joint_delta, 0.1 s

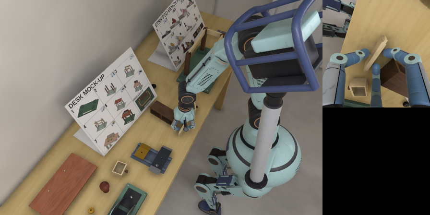R joints -20 5 139 -8 26 28, 268 107 30, 1 0 -100, 100 -1 1, 32, tips 0 -24 147, 21 12 146, -21 12 147. Torso joints 226. Base. Camera 15 799 1167, 28 -52 -80, -88 -47 1

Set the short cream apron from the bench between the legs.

R501504503498492502500i500500500m500500500 B500500500
